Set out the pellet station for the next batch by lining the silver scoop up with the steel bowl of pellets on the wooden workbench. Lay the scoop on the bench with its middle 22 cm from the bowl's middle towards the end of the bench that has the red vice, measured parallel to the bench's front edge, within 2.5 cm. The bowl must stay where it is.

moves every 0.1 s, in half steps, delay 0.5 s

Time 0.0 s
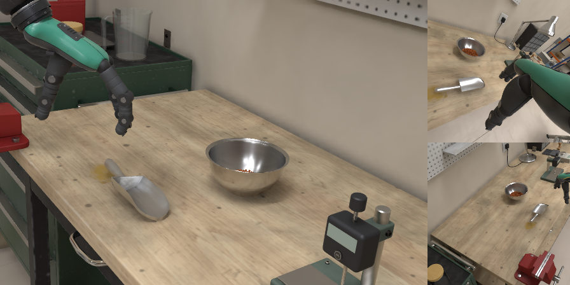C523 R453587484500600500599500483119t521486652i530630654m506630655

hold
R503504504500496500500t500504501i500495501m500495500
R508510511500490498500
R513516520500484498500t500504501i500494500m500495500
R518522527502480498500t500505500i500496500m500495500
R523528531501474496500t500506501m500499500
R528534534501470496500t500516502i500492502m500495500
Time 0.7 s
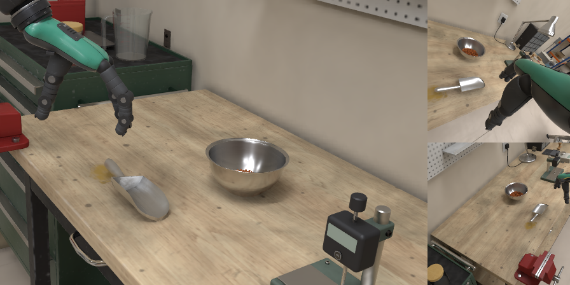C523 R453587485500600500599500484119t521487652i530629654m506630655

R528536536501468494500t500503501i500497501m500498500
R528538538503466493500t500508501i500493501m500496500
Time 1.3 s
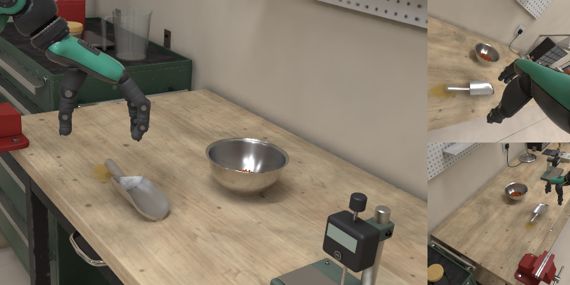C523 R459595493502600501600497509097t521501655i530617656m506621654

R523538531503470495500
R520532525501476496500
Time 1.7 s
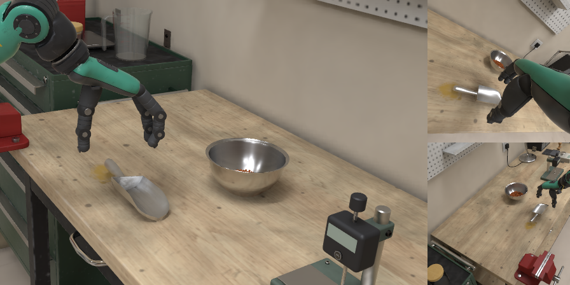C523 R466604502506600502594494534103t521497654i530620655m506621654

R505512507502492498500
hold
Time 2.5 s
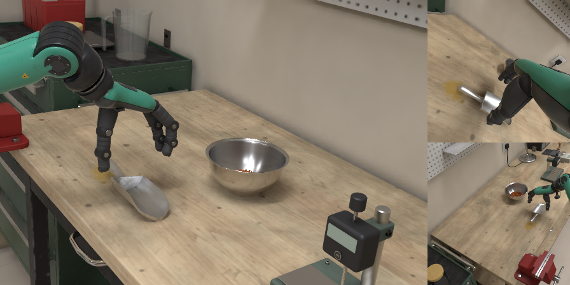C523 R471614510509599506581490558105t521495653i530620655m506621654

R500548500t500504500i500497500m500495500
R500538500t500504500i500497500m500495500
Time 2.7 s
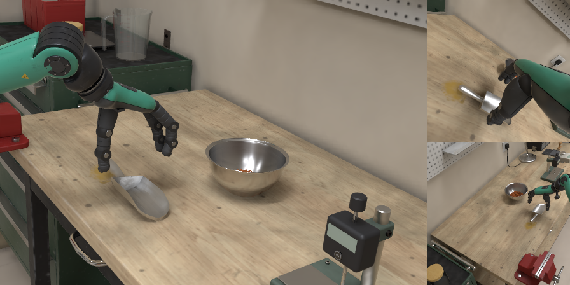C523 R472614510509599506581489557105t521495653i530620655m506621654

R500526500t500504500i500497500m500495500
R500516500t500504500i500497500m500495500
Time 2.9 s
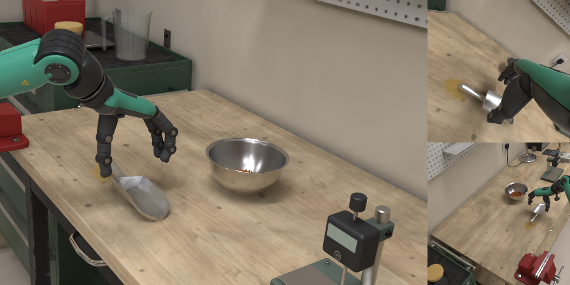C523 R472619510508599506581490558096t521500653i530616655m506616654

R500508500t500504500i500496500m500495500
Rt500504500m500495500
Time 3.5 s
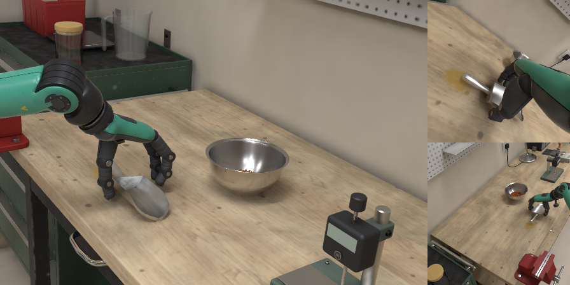C523 R472629510508599506581489558081t522507653i530610655m506607654

Rt500504500i500496500m500495500
Rt500499500i500496500m500501500
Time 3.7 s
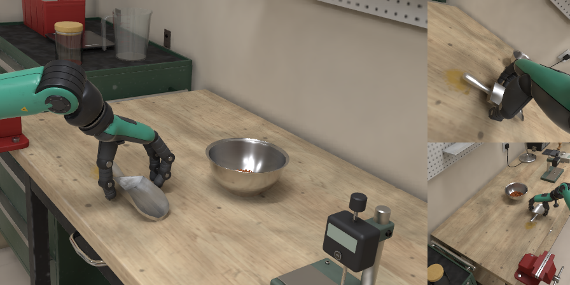C523 R472629510509599506581489558076t522509653i530608655m506603654

Ri500496500m500501500
Ri500495500
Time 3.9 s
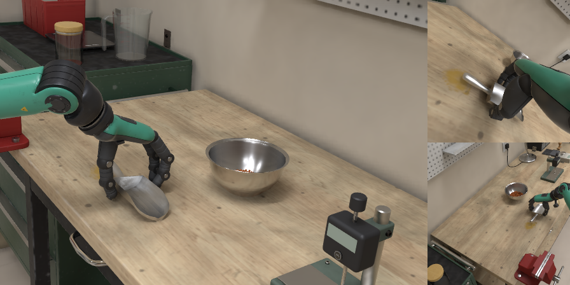C523 R472629510509599506581489558072t522511653i530606655m506601655

Ri500495500
Ri500495500
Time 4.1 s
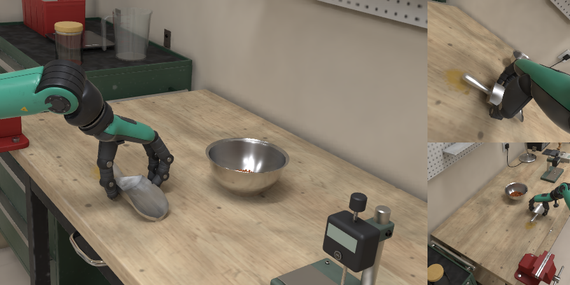C523 R472629510509599506581489558068t522513653i530603655m506599655

Rt500505500i500498500m500498500
Rt500510499i500497499m500497499
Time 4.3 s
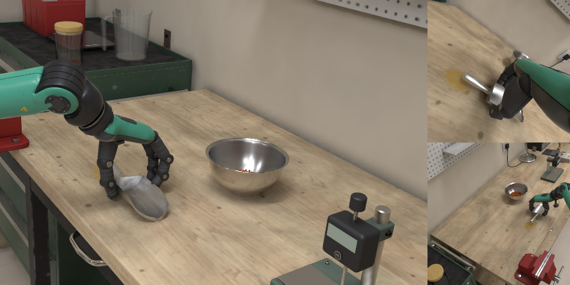C523 R472629510509599506581489558068t522512653i530601655m506600655

Rt501514499i500494499m500496499
hold
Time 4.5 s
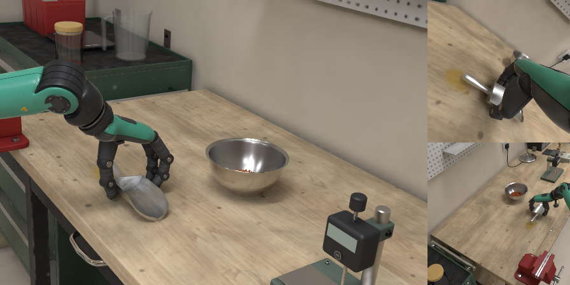C523 R472629510509599506581489558067t522511653i530599655m506600655

Rt500512499i500491499m500494499
R500496500
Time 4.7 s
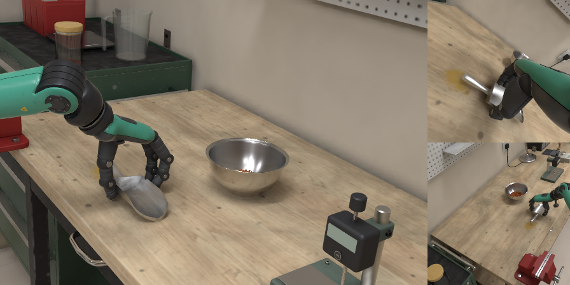C523 R472629510509599506581489558067t522511653i530597655m506600655

R500490500
R500480500
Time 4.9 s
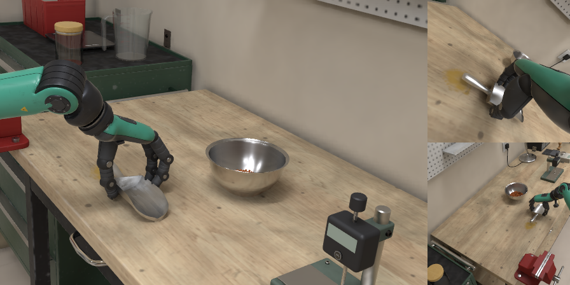C523 R472629510509599506581489558064t522514653i530598655m506599654

R500466500
R500454500
R500456500
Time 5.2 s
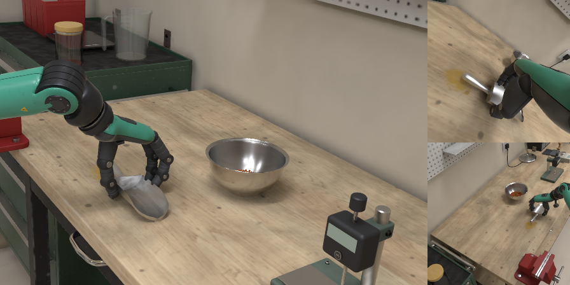C523 R472629510509599506581489558063t522515653i530597655m506599654

R500466500
R500482500
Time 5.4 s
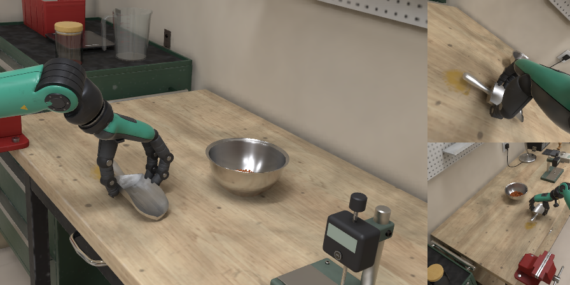C523 R472628510509599506581489558063t521515653i530597655m506599654

R500494500
hold
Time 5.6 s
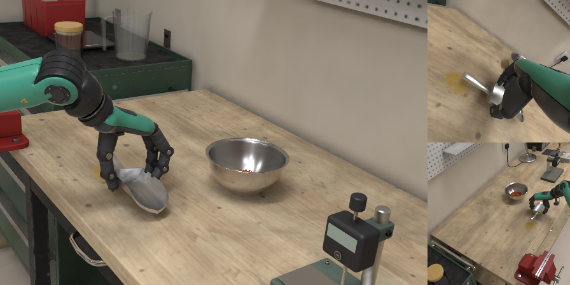C523 R472622510509599506581489558063t521515653i530597655m506599654

hold
R503498518
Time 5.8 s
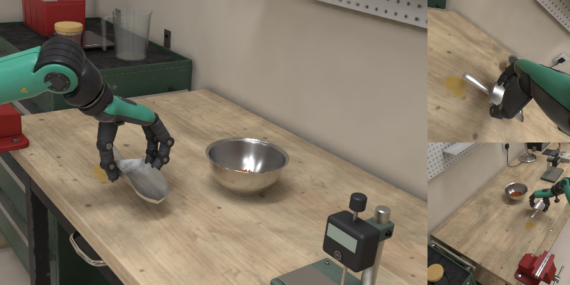C523 R471619510509599506581489558063t521515653i530597655m506599654

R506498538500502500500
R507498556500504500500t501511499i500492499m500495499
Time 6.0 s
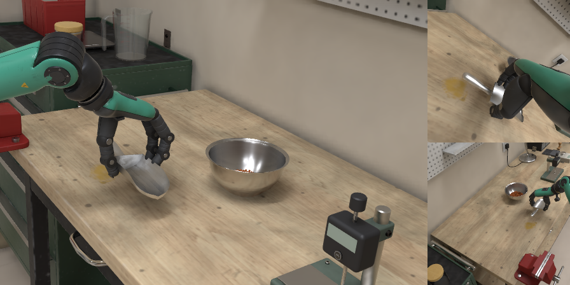C523 R472618510509599506581489558063t521515653i530597655m506599654

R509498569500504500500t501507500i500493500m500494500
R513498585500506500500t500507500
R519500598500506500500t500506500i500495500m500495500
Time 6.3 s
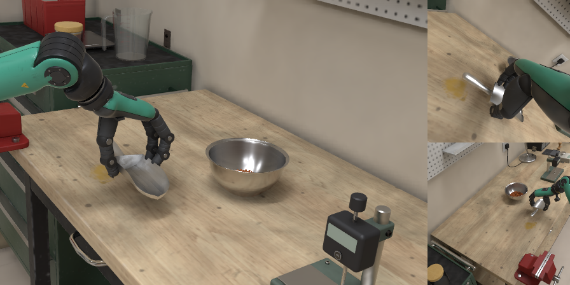C523 R472618510509599506581489558063t521515653i530597655m506598654

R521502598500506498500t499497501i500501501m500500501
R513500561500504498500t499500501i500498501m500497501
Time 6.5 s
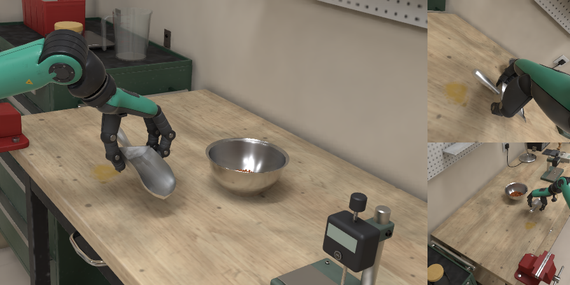C523 R472618515509599506581489557047t522524652i530590654m506594654

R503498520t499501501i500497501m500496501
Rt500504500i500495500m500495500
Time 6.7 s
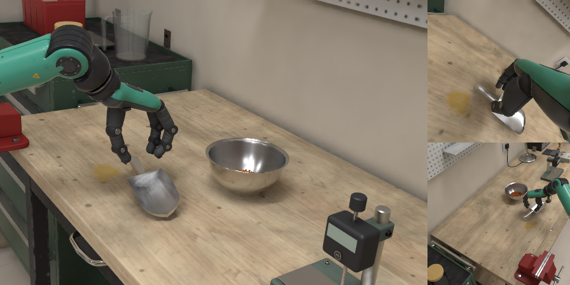C523 R474617526508599506583490555037t522529652i530585654m506589654

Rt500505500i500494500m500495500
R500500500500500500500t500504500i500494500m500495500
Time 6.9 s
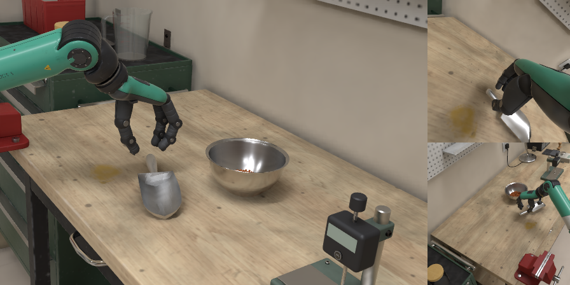C523 R476618535508600506584490554033t522532652i530583654m506588654

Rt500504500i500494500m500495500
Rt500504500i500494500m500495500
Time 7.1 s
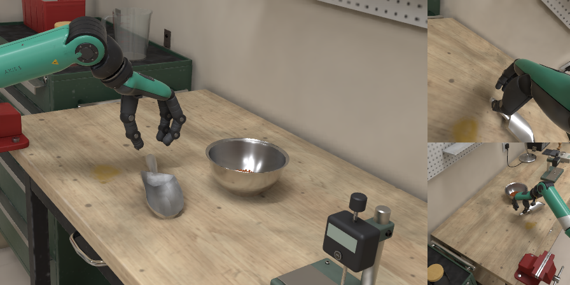C523 R477618540509600505584490553035t522530653i530583655m506587655

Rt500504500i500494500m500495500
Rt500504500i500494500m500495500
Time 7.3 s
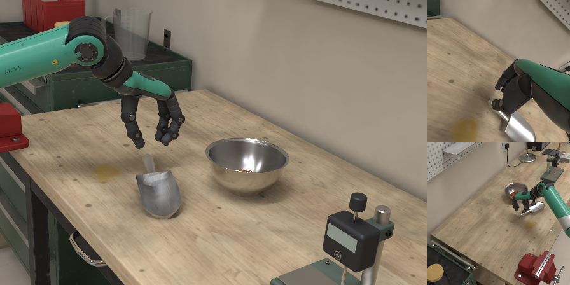C523 R477617540509599505584490553029t522532653i530580655m506584655

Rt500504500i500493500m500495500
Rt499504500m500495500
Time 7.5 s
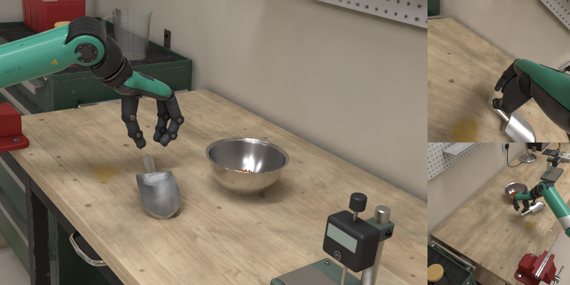C523 R477617540509599505584490553022t522535653i530576655m506580655

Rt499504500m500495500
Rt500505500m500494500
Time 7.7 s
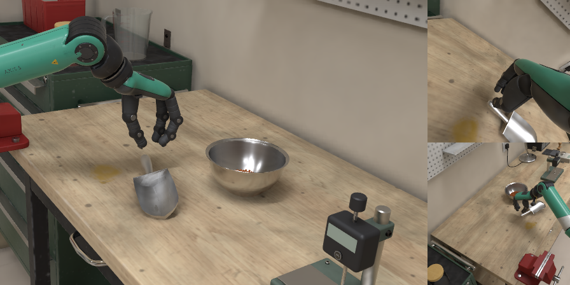C523 R477617540509599505584490553017t522538653i530572655m506577655

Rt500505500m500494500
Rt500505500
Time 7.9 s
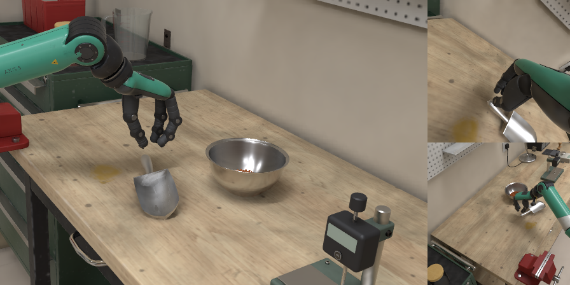C523 R477617540509599505584490553011t522540653i530569655m506574655

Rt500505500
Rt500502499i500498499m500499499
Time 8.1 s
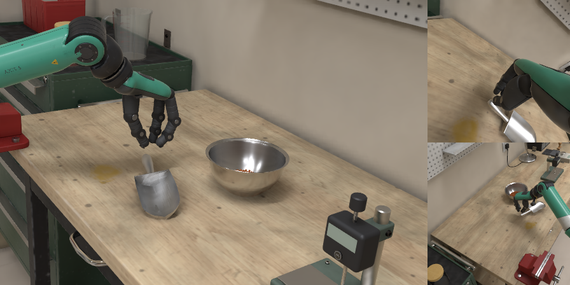C523 R477617540509599505584490553005t521542653i530565655m506571655

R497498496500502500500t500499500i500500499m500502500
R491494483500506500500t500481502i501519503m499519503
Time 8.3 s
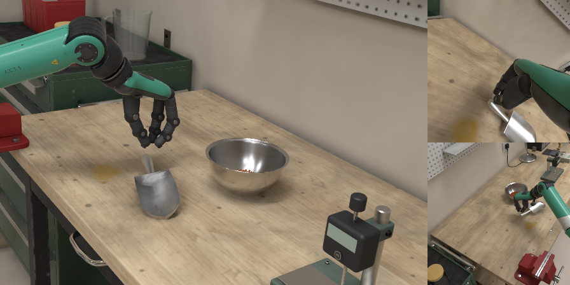C523 R477617540509599505584490553000t521545653i530565655m506567655

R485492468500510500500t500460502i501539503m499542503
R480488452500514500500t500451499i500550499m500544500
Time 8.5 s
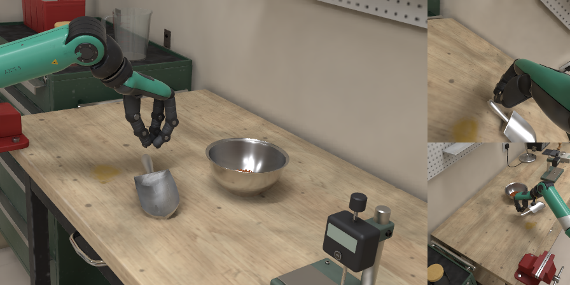C523 R477617540509599505584490553000t521548653i530565655m506565655

R485488440500518500500
R499488427500522500500i499519497m501519497
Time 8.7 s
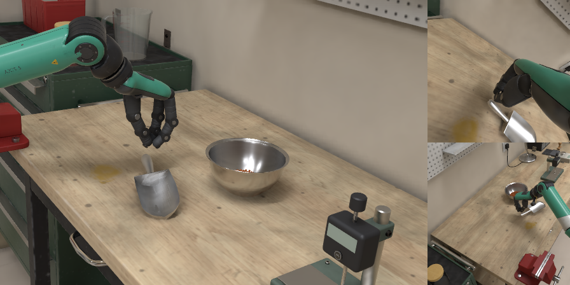C523 R477617540509599505585490552000t521548653i530565655m506564654

R513492427500522500500
R525494439500518500500t500498500
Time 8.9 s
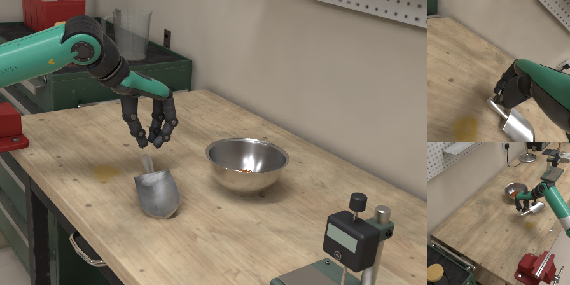C523 R475616536509599505587490549034t521530656i530584658m505585658

R531498455498516500500
R528500471498512500500
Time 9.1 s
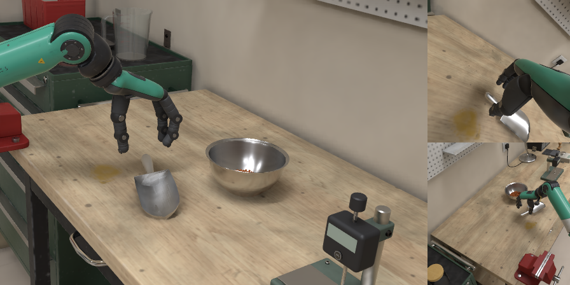C523 R473615532510599505589489545082t521506655i530609657m505607657

R522500482500508500500
hold
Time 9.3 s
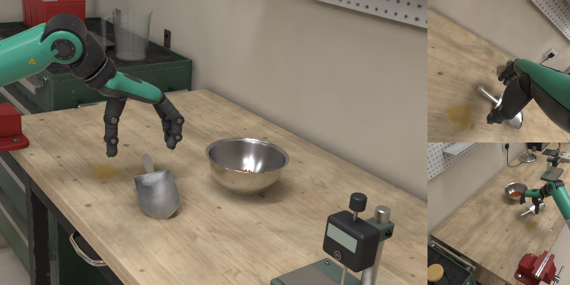C523 R474614521510599504593489535104t521496653i530620655m506619655

hold
hold
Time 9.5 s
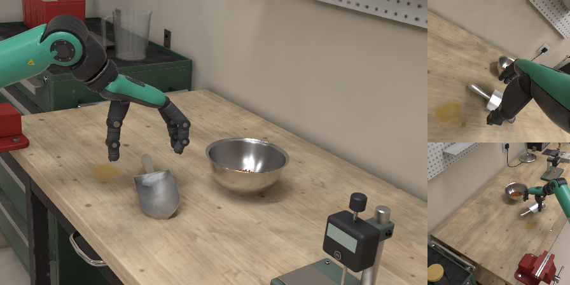C523 R477614517510599504595489531105t521495653i529621655m506620655

hold
hold
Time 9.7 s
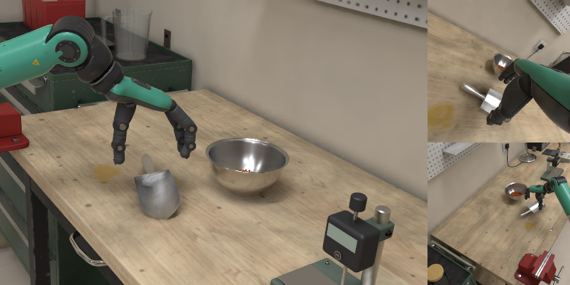C523 R480614514510599503596489527106t521495653i529621655m506621654

hold
hold
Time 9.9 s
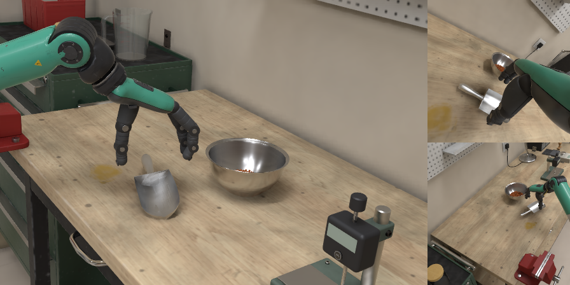C523 R481614514510599503596490526105t521495653i529621655m506621654

hold
hold
hold
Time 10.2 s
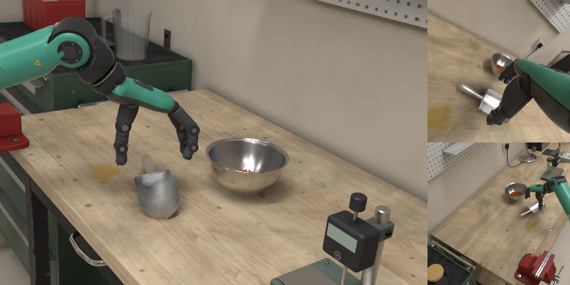C523 R481614514510599503596489526105t521495653i529621655m506621654

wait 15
R500512500t500504500i500497500m500496500
R502526500t500505500i500496500m500495500
R502540500i500496500m500495500
R500548500500502500500t500504500i500496500m500495500
R498548500t500504500i500496500m500495500
R498540500t500504500i500496500m500495500
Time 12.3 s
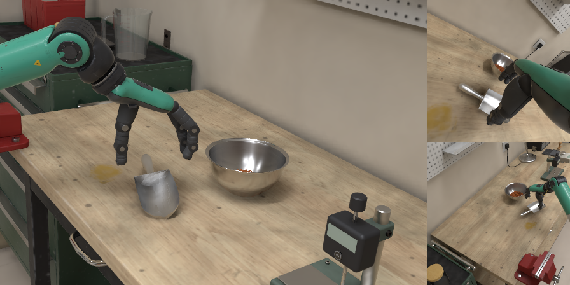C523 R481614514510599503596489526105t521495653i529621655m506621654

R500526500t500504500i500496500m500495500
R502516500t500504500i500496500m500495500
